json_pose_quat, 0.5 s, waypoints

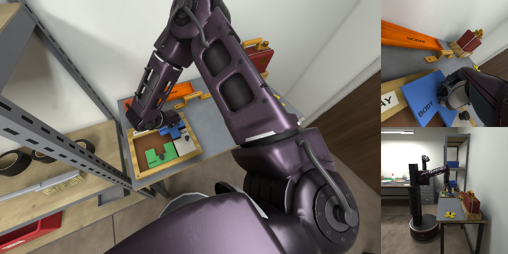R 439 -109 51, 5 -4 -100, 36 -93 6, 8, tips 12 28 104, 20 49 105, 5 49 105, -8 36 47, -18 35 43. Base. Head -27 56. Camera 114 -34 517, 49 -26 -83, -46 -89 0
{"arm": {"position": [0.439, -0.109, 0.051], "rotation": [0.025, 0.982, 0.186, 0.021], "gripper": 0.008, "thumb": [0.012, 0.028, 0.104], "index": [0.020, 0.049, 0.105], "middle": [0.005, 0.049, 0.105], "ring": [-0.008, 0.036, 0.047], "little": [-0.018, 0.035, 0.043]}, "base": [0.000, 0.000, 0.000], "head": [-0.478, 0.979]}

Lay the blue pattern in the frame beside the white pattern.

{"arm": {"position": [0.439, -0.109, 0.047], "rotation": [0.027, 0.985, 0.168, 0.018], "gripper": 0.000, "thumb": [0.012, 0.036, 0.102], "index": [0.019, 0.043, 0.103], "middle": [0.005, 0.046, 0.103]}}
